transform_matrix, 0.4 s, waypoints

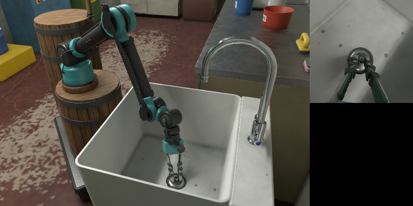R 910 179 579, 42 -13 -90, -30 -96 0, 19. Camera 1557 -214 1473, -75 35 -56, 44 90 -3
matrix: 0.859 -0.296 0.418 0.910 -0.266 -0.955 -0.129 0.179 0.437 -0.001 -0.899 0.579; gripper: 0.019

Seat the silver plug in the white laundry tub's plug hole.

matrix: 0.865 -0.296 0.406 0.910 -0.267 -0.955 -0.127 0.179 0.425 0.002 -0.905 0.579; gripper: 0.042
